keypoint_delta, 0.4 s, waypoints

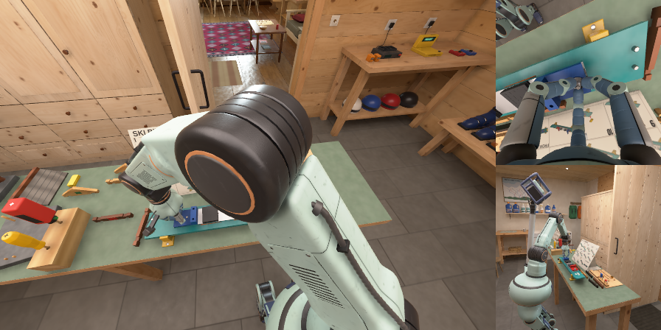R -248 588 236, 0 100 0, -75 0 66, 10, tips 0 -12 145, 12 7 145, -11 6 145. Base. Head -9 52. Camera 678, 0 78 62, 100 0 0

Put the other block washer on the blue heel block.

R500500500508500493492500507t500493502i505502502m495503502 B500500500
